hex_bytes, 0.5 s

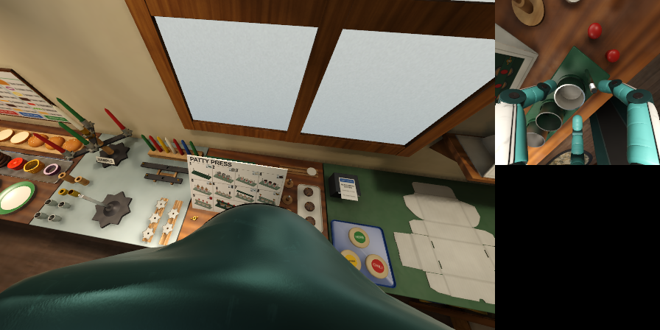R 117 761 71, 1 100 0, -3 0 -100, 75, tips 0 -46 153, 39 23 152, -40 23 152. Base. Camera 838, 0 86 51, 100 0 0

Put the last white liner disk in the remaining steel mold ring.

9F152E57D7FD7F88727D9800800800800800800800800800800800800
